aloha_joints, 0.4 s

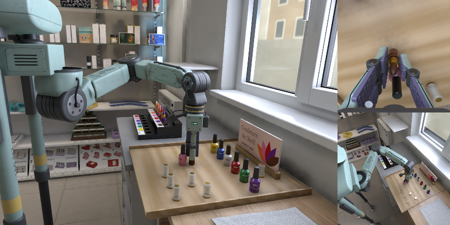R joints -55 103 87 120 -103 -86 -49, 641 -45 50, 0 0 -100, -26 -97 0, 19. Torso joints 611. Base. Camera 390 -801 402, 21 95 -25, 98 -21 2
[-0.958, 1.806, 1.523, 2.086, -1.804, -1.495, -0.864, 0.16, 0.611, 0.000, 0.000, 0.000]

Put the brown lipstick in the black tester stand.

[-0.968, 1.869, 1.431, 2.052, -1.903, -1.551, -0.841, 0.12, 0.609, 0.000, 0.000, 0.000]
